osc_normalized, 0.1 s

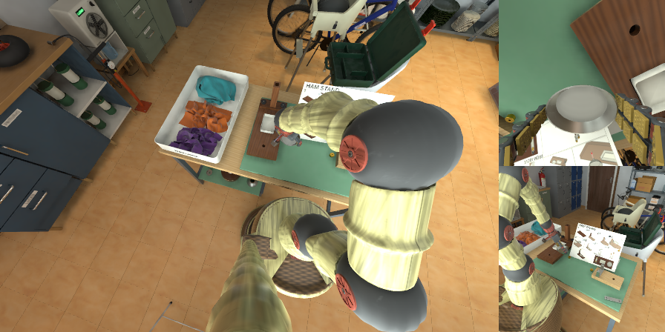R 494 31 934, 31 -26 -91, 63 78 -1, 102. Base. Camera 31 197 1681, 36 3 -93, 9 -100 0

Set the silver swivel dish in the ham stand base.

[-0.016, 0.147, -0.036, 0.000, 0.000, 0.000, -0.41, 0.000, 0.000, 0.000]
